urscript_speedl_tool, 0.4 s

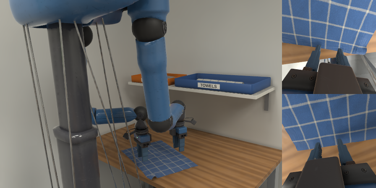R 172 563 1250, 0 100 0, -41 0 91, 44. L -22 563 1161, -1 100 0, 41 0 -91, 43. Camera 623, -1 20 98, 100 5 0

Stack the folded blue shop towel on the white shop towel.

speedl(in_tool([-0.007, 0.000, 0.054, 0.01, 0.00, -0.06]), a=5) # right
rq_move(137) # right
speedl(in_tool([0.017, 0.019, 0.054, 0.01, 0.00, -0.06]), a=5) # left
rq_move(138) # left
